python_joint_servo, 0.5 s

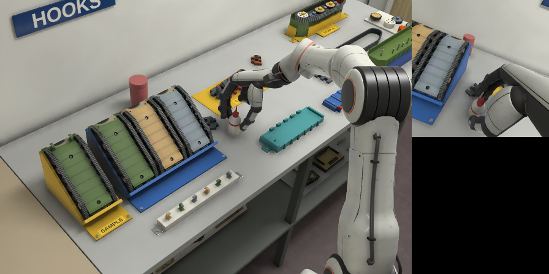R joints 53 25 94 33 56 -74, 550 -398 877, 8 28 -96, 96 -29 -1, 48, tips 21 32 177, 34 101 178, 9 100 178, -14 58 87, -31 56 79. Torso joints 395. Camera 83 585 1773, 37 -65 -67, -84 -54 6
arm.servo_j([0.931, 0.437, 1.646, 0.568, 0.971, -1.298])
arm.gripper.move(0.048)
arm.move_thumb(0.021, 0.032, 0.177)
arm.move_index(0.034, 0.101, 0.178)
arm.move_middle(0.009, 0.100, 0.178)
arm.move_ring(-0.014, 0.058, 0.087)
arm.move_little(-0.031, 0.056, 0.079)
torso.move(0.395)

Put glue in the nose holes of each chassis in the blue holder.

arm.servo_j([1.091, 0.682, 1.520, 0.773, 1.404, -1.392])
arm.move_thumb(0.021, 0.031, 0.176)
arm.move_index(0.033, 0.101, 0.178)
arm.move_ring(-0.014, 0.057, 0.094)
arm.move_little(-0.031, 0.056, 0.084)
